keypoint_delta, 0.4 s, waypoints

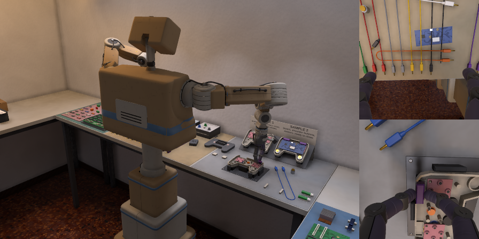R 400 741 1401, 0 100 0, -64 1 -77, 10, tips 0 -12 146, 0 15 147. L -193 592 1791, 0 100 0, 79 0 -61, 126, tips 0 75 146, 0 -74 147. Base. Camera 793, 0 35 94, 100 0 0

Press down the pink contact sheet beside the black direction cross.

R500500500503500503497500496t500499500i500503500 L500500500
